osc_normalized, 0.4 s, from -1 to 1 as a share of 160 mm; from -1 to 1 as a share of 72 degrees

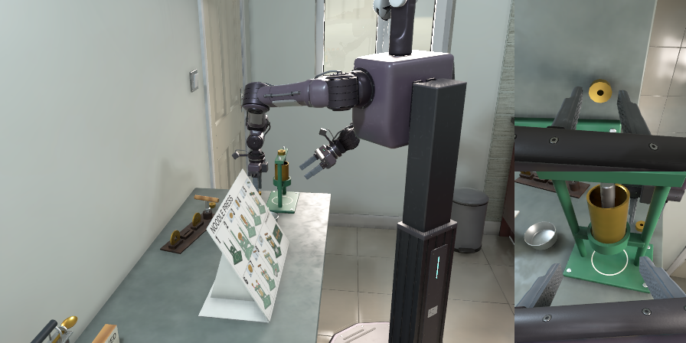R 381 124 138, 36 74 -57, 90 -44 0, 93. L 556 238 35, 0 -1 -100, 70 -72 0, 42. Base. Camera -1018 1195 809, 80 -49 -36, -53 -85 -3

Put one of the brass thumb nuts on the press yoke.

[0.000, 0.000, 0.000, 0.000, 0.000, 0.000, -0.69, 0.001, 0.000, -0.099, 0.000, 0.001, 0.008, 0.24, 0.000, 0.000, 0.000]
